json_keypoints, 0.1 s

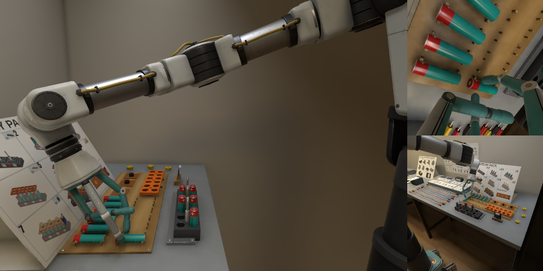R 548 -142 26, -46 0 -89, -89 -1 46, 49, tips 0 53 154, 18 10 200, -17 10 200. Base. Camera 405 304 351, -8 -98 -21, -100 7 5
{"arm": {"points": [602.3, -141.7, 132.5, 578.3, -141.5, 9.9, 516.7, -142.2, 41.6], "thumb": [0.0, 53.2, 154.1], "index": [17.7, 9.7, 200.1], "middle": [-17.0, 9.9, 199.9]}, "base": [0.0, 0.0, 0.000]}

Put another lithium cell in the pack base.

{"arm": {"points": [601.3, -141.9, 123.3, 578.0, -142.0, 0.6, 516.3, -142.7, 31.7], "thumb": [0.0, 53.2, 153.9], "index": [17.7, 9.8, 200.0], "middle": [-16.7, 9.8, 199.9]}}
